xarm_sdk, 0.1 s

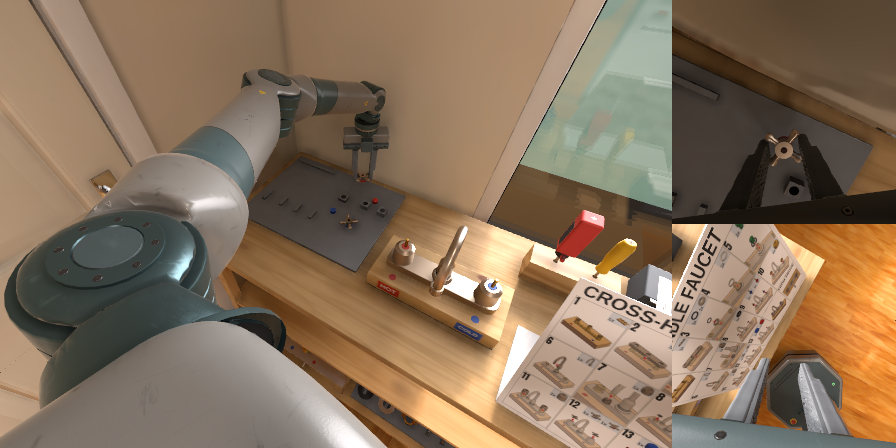R 463 -276 307, 0 0 -100, -82 -58 0, 40. L 699 574 61, 0 0 -100, 76 -66 0, 38. Base. Head 47 48. Camera 110 59 706, 45 49 -75, 73 -68 0
right.set_servo_cartesian([463.1, -275.7, 306.7, -179.8, -0.1, -54.8])
right.set_gripper_position(262)
left.set_servo_cartesian([699.3, 573.6, 60.8, -180.0, 0.0, 49.0])
left.set_gripper_position(254)
base.move(0.0, 0.0, 0.0)
head.move(47.3, 48.1)

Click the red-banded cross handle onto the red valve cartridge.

right.set_servo_cartesian([462.8, -275.9, 306.8, -179.7, -0.1, -54.8])
left.set_servo_cartesian([678.1, 533.7, 77.3, -180.0, -0.4, 50.0])
left.set_gripper_position(191)
